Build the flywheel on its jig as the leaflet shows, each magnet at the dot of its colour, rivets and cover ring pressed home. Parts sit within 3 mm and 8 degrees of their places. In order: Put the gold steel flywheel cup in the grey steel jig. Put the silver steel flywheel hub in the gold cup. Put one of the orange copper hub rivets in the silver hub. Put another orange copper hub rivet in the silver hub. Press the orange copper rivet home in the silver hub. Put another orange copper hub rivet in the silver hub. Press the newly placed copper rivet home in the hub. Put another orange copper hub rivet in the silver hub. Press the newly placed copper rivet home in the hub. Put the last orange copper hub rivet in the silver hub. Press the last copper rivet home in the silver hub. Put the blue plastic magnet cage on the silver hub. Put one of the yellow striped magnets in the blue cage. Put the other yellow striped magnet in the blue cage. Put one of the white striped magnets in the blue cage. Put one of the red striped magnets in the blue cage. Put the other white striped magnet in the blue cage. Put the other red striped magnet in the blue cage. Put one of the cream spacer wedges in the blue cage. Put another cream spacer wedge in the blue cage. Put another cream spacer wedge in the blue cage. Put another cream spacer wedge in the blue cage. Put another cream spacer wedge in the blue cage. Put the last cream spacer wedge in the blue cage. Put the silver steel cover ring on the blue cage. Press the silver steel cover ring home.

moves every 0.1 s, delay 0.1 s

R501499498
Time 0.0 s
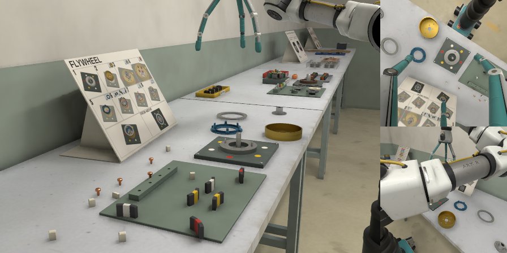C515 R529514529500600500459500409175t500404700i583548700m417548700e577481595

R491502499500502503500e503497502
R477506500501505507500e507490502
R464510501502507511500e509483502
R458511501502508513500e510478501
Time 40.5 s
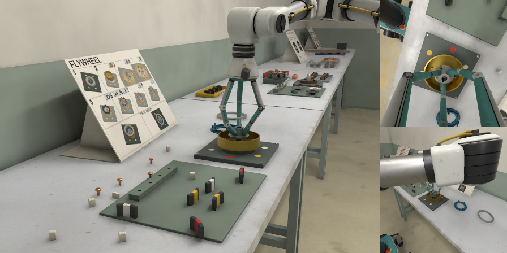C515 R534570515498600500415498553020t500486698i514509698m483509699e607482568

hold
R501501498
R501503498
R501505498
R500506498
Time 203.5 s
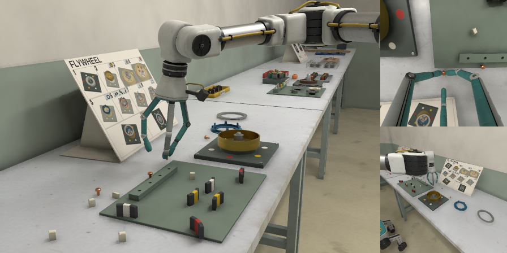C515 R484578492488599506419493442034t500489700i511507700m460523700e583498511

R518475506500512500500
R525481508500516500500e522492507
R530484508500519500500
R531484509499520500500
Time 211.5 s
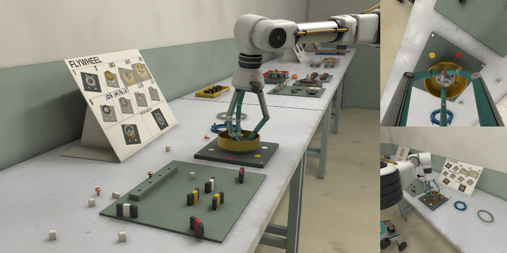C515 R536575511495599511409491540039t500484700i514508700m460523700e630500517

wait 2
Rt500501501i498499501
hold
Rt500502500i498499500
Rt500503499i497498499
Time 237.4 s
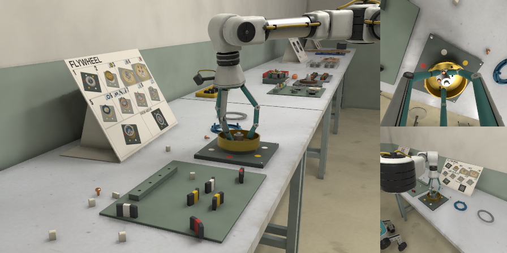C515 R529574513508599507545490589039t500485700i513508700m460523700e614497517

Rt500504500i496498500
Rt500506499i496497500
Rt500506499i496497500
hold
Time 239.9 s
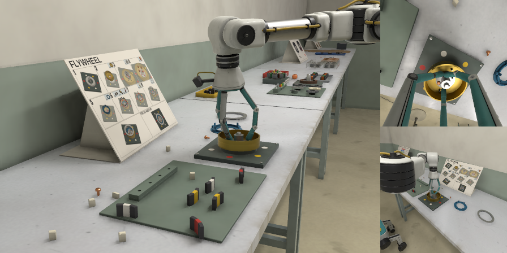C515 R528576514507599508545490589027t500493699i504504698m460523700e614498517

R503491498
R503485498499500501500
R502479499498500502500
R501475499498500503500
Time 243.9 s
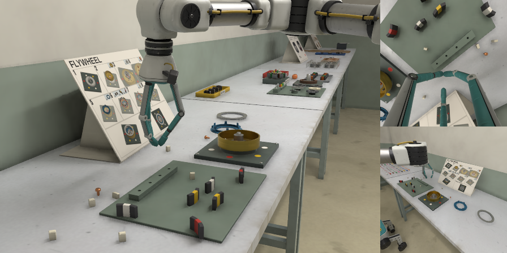C515 R480564471495600509400495505027t500493700i505503700m460523700e568492504

R481501482501475501500
R481501482501476501500
R481501482501476500500
R481501482500476500500
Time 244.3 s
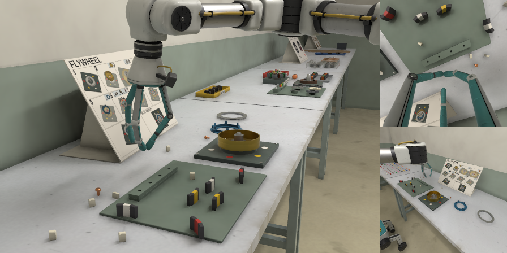C515 R473565466492599508403494476027t500493700i505503700m460523700e562492501

R481501481500475500500
R481501481500475501500e485501490
R481501481501476501500
R481501482501476501500
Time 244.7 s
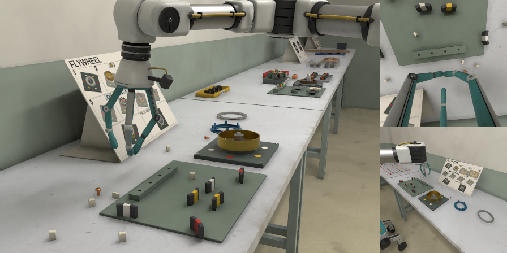C515 R466566460490599505414494449027t500493700i505503700m460523700e557493497

R481500483501476501500
R481500483501476501500
R481501482501476501500
R481503482501476501500
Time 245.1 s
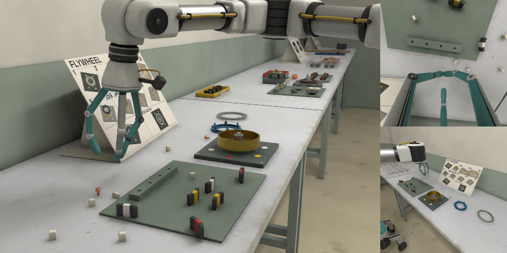C515 R459566454488599503432494427027t500493700i505503700m460523700e552493493

R483508485500480501500
R487513487500486501500
R489518490500490501500e491509491
R490520490500491501500
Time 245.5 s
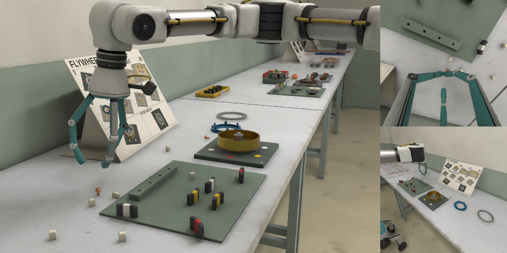C515 R454569449487599501449494414027t500493700i505503700m460523700e547495488

R490520490500491501500
R491520491500492501500
R494514494500494501500
R497507496
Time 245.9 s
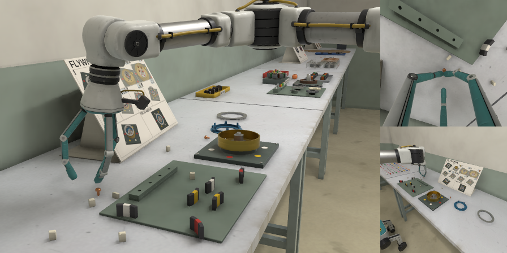C515 R450577446487599499458494409027t500493700i505503700m460523700e544499485

hold
hold
hold
Rt500497499i503502499
hold
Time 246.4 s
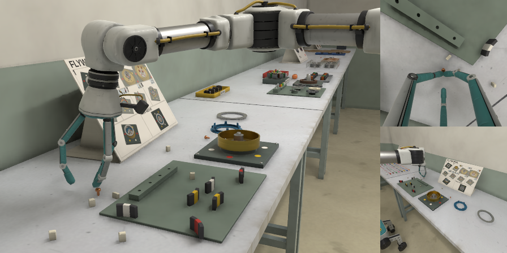C515 R449578446486599499460493409027t500493700i505503700m460523700e544500485

hold
Rt500496500i504502500
Rt500495500i504502500
Rt500495500i504502500
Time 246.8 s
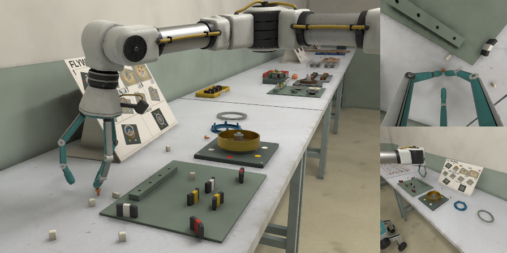C515 R450578446486599499460493409033t500488699i509505699m460523700e544500485

Rt500495501i505503501
hold
hold
hold
hold
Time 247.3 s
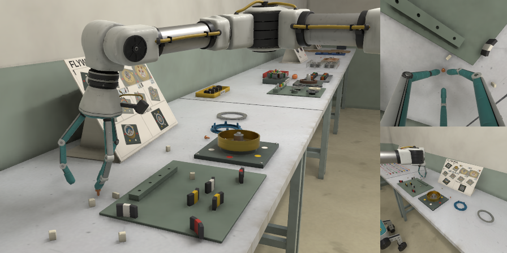C515 R450578446486599499460493409042t500482700i515508700m460523700e544500485

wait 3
R501503500
R501507500
R501508500
R500506499
R500504499
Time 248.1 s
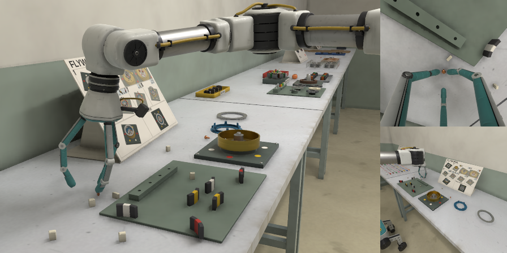C515 R450580446486599499460493409042t500482700i515508700m460523700e544501485

R501503499
R501502499
hold
hold
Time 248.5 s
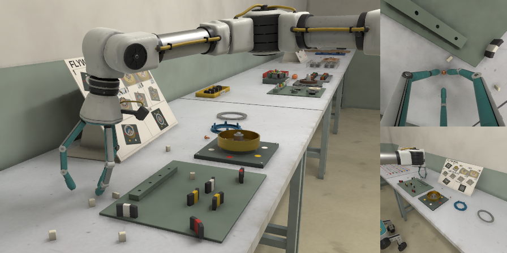C515 R450581446486599499460493409042t500482700i515508700m460523700e544502485

hold
hold
hold
R500499498
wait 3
Rt500502500i498499500
hold
Ri498499500
Rt500502500i498499500
Rt500502500i498499500
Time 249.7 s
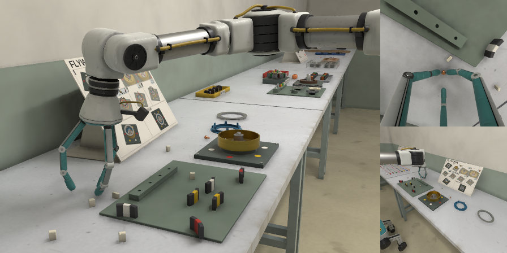C515 R449581446486599499460493409039t500484700i513507700m460523700e544502485

Rt500502500i498499500
Rt500503500i498499500
hold
Rt500503500i498498500
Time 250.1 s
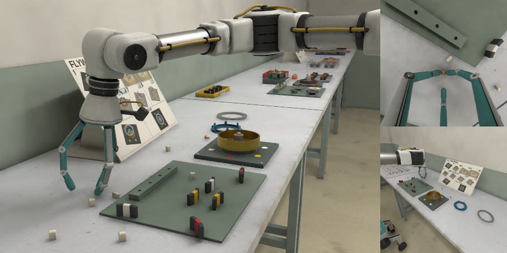C515 R449581446486599499460493409036t500486700i511507700m460523700e544502485

Rt500504499i497497499
hold
Ri498497499
Ri498496499
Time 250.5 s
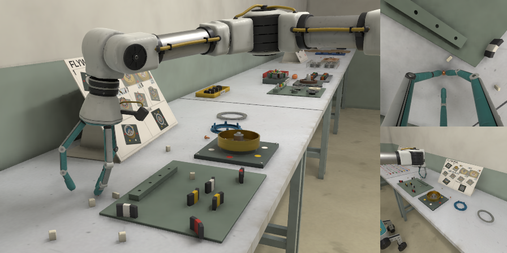C515 R449581446486599499460493409034t500488700i510507700m460523700e544502485

hold
R501498499
R501495499
R501493499
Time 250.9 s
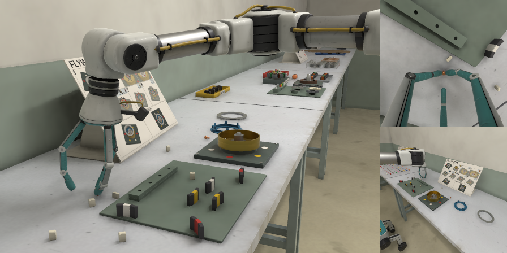C515 R449581446486599499460493409034t500488700i511506700m460523700e544502485

R501491498
R502489499
R504484502
R506479504
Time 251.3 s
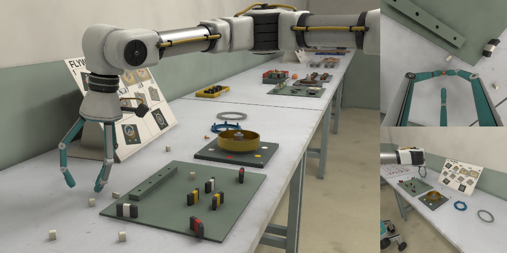C515 R450579446486599499460493409034t500488700i511506700m460523700e544501485

R508477505
R513477508e510487510
R521479515500500499500
R528480522
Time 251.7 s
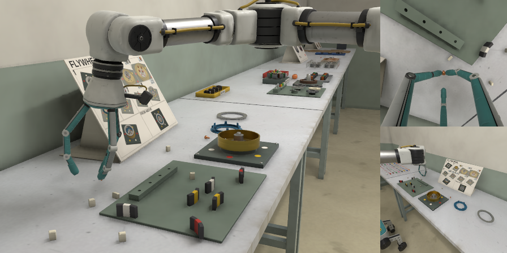C515 R452572448486599499460493409034t500488700i511506700m460523700e546498488

R533482525499500499500
R534482526
R534482526
R536484528499500500500e537494526
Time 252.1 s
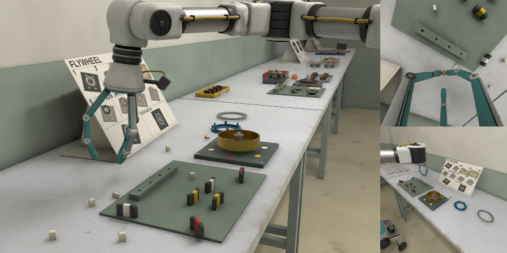C515 R462567456486599498460493409034t500488700i511506700m460523700e556495496

R541490532
R547495536
R550498538
R550499539500500499500
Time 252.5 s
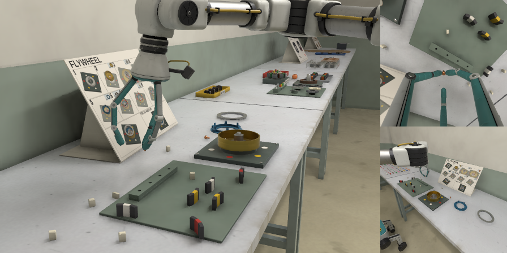C515 R475563467486599497460492409034t500488700i511506700m460523700e570493506

R550499539e555502521
R550500539
R550499539
R551499539499500499500
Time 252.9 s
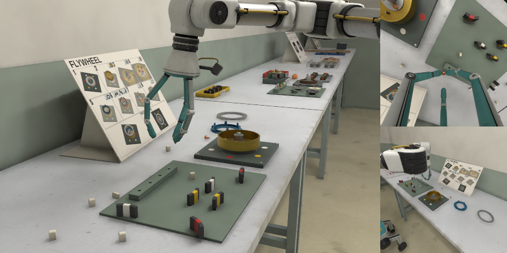C515 R492563481486599497460492409034t500488700i511506700m460523700e589494513

R551499539
R550499539
R550499539500500499500e555503503
R550498539
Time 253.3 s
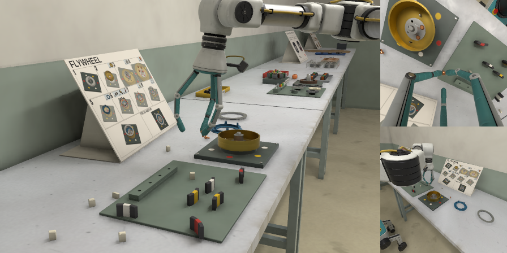C515 R509563494486599496460491409034t500488700i511506700m460523700e609496517

R550498540
R550498539
R550499539500500499500
R542503532
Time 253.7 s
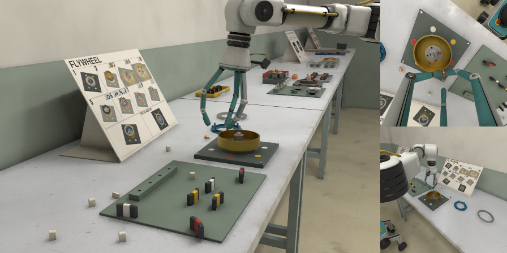C515 R526563508487599496460491409034t500488700i511506700m460523700e627498517

R529510520
R514515509
R505516502
R501514500
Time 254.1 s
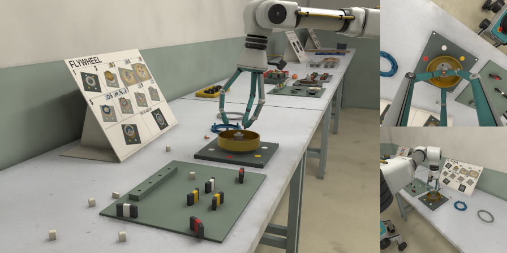C515 R537565517487599496460491409034t500488700i511506700m460523700e638500515

R501513499
R500509499
hold
hold
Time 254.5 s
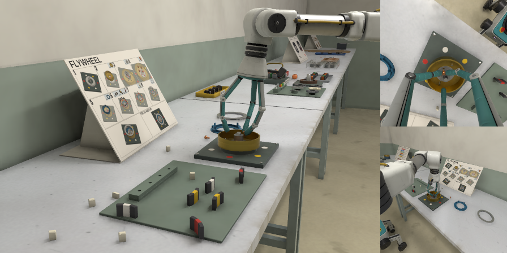C515 R537571518488599496460491409034t500488700i511506700m460523700e638500515

hold
R501499498
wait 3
R500501499500496500500
R500503498500493500500
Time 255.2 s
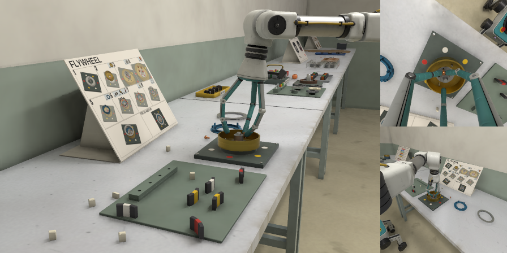C515 R537571517488599496460491409034t500488700i511506700m460523700e638500515

R500505498500493500500
R500504498
hold
hold
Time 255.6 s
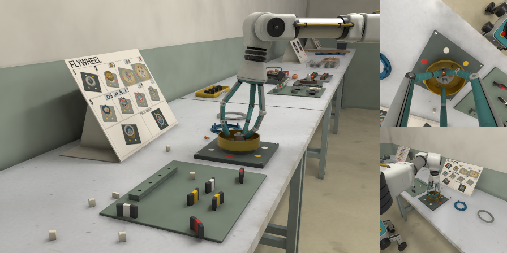C515 R537573517488599495466491407034t500488700i511506700m460523700e638501515

hold
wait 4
R501500499
hold
R501501499
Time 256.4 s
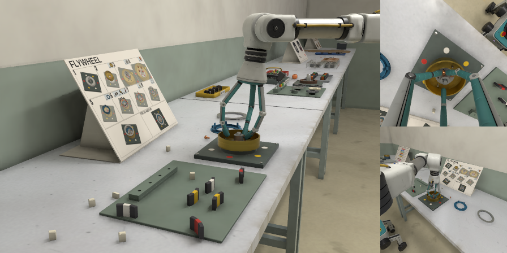C515 R537574517488599495466491406034t500488700i511506700m460523700e638501515

hold
R500501499
hold
R501501499
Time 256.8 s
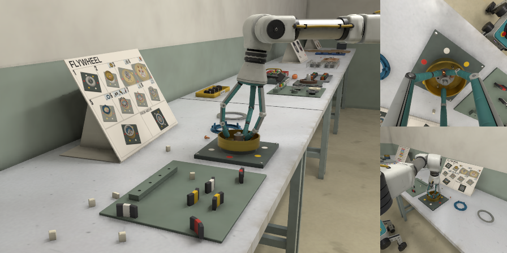C515 R537574517488599495466491406034t500488700i511506700m460523700e638501515

hold
R502501499
hold
hold
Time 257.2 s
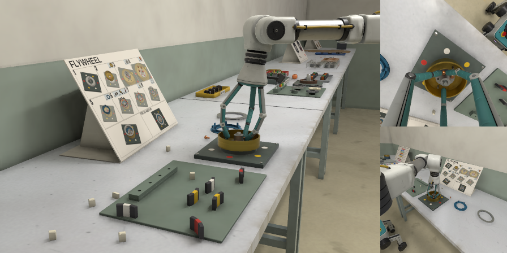C515 R537575517488599495466491406034t500489700i511506700m460523700e638501515

R500499498
hold
hold
hold
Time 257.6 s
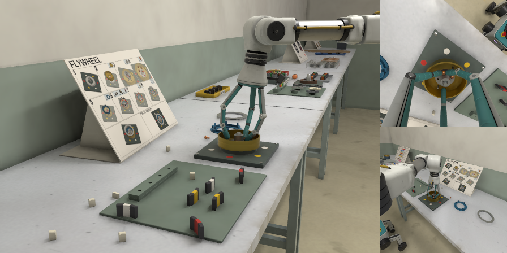C515 R537575517488599495466491406034t500489700i511506700m460523700e638501515

Rt500499500i501501500
hold
Ri501501500
Rt500499500i502501500
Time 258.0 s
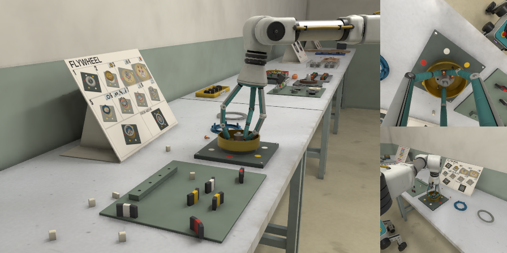C515 R537575517488599495466491406036t500487700i512507701m460523700e638501515

Rt500498500
hold
Rt500498500
Ri500500499
R501499499
hold
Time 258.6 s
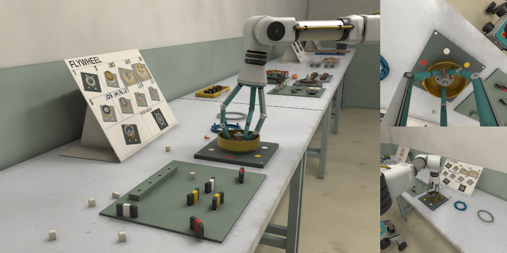C515 R537575517488599495466491406039t500485700i514508701m460523700e638501515

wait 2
R501496499499506498500
R502494500498512495500
R502494500498512495500
hold
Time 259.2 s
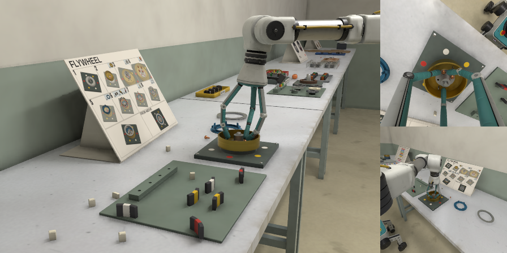C515 R538575518490599495461491408039t500484700i514508700m460523700e638501515

hold
hold
hold
Rt500504501i497498501
hold
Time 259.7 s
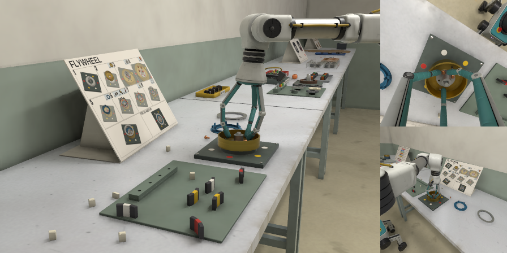C515 R538574518492600494455491411039t500484700i514508700m460523700e636501515

Rt500504500i497498501
Rt500506499i495497499
Ri495497499
hold
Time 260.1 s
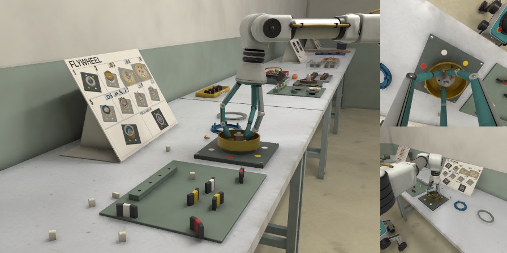C515 R538574518492600494455491411034t500489701i510506701m460523700e636501515

hold
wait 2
R500500498
R500502498
R500503499
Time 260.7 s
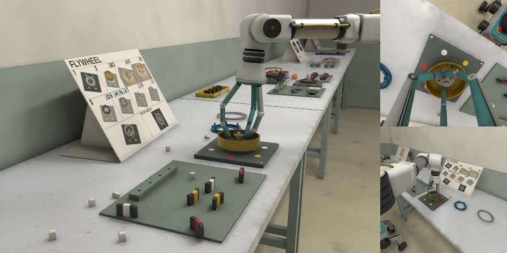C515 R538574518492600494455491411028t500493700i506504700m460523700e636501515

R501504499
R501504499
R501505499t500500499i498498499
R501506499
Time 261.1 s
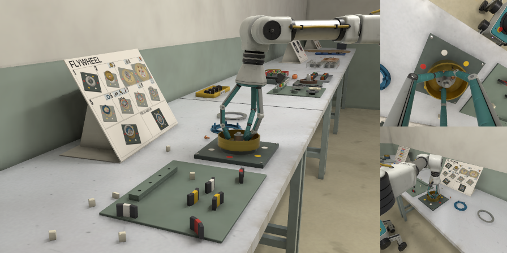C515 R538575518492600494455491411028t500494700i506504700m460523700e636501515

R501507499i497496499
R500508499t500499501
R500509499t500500502i498496501
Rt500502501
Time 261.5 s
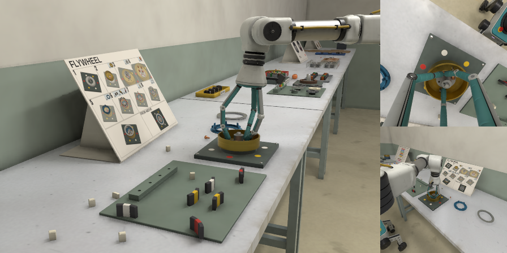C515 R538576518492599494455491411028t500494698i506504699m460523700e636501515

hold
R501509498
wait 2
R501505498
R501500498
R501495498
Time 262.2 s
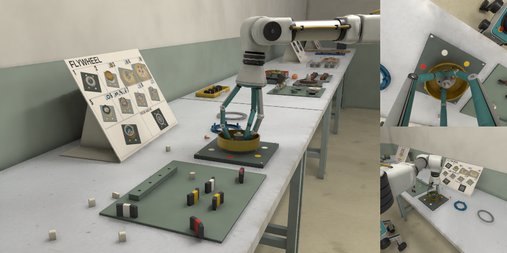C515 R538576518492599494455491411028t500494699i507505700m460523700e636501515

R501491498
R501486498
R501483498
R501486498
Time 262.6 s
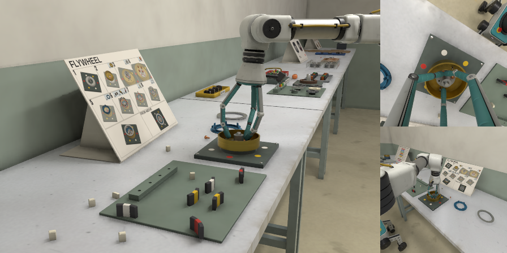C515 R538574518492600494455491411027t500494700i506503701m460523700e636501515

hold
hold
hold
Rt500497499i503502499
hold
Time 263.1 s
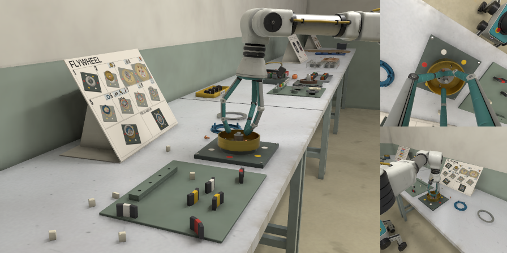C515 R538571518492600494455491411026t500494700i506503701m460523700e636500515

hold
Rt500496500i503502499
Rt500495501i503502500
Rt500495501i504503500
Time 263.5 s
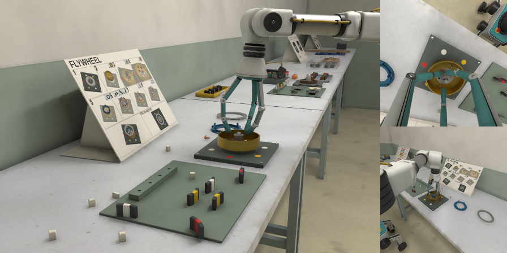C515 R538571518492600494455491411031t500491699i509504700m460523700e636500515

Rt500496500
hold
Rt500499500
hold
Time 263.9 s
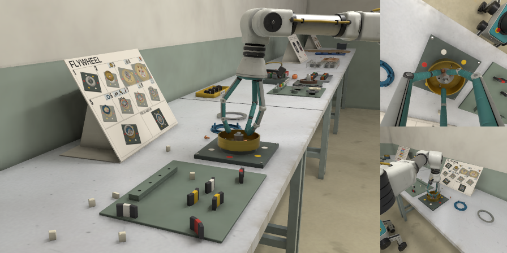C515 R538571518492600494455491411039t500485700i513507700m460523700e636500515

hold
R499485500502499500500e497494501
R495474503503497499500
R483473515504494498500
R471485528503490498500
R462495539503488498500
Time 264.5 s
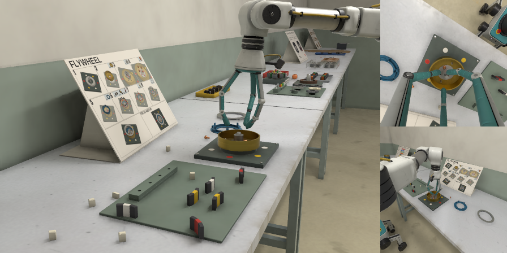C515 R537565519493600496458494410039t500485700i513507700m460523700e634498516

R459499543502486498500
R459499543503486498500
R461500541503487499500e448496500
R467507534503489499500
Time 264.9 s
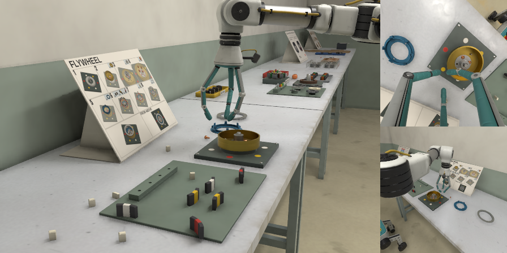C515 R524564533496600497472496404039t500485700i513507700m460523700e617497517

R476514526502492500500
R483520521502494500500
R486523518502495500500
R489523513
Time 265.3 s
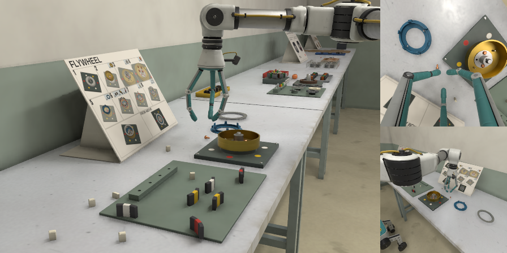C515 R514568544498600498483498402039t500485700i513507700m460523700e604497517

R493523507
R497522503
R499521501
R500515500
